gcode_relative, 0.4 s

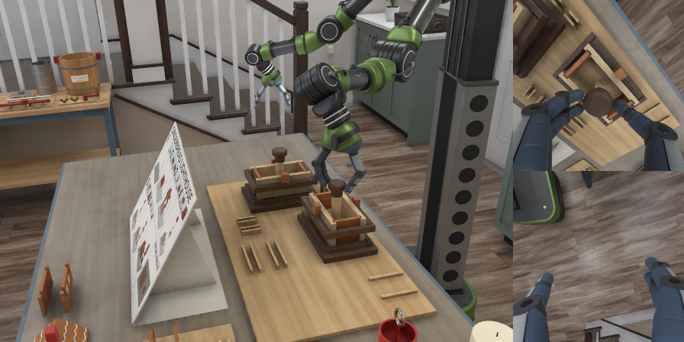R 569 -398 -15, 0 0 -100, 100 0 0, 126, tips 0 -75 146, 12 74 147, -12 74 147. L 481 724 161, 5 -3 -100, -81 59 -6, 41, tips 0 30 145, 12 -29 147, -12 -29 146. Base. Camera 680 1739 699, -1 -90 -44, -100 3 -4

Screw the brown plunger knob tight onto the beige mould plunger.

T2 G91 G1 X-1.3 Y-0.3 Z-0.3 A-0.2 B0.2 C23.4 S41.7
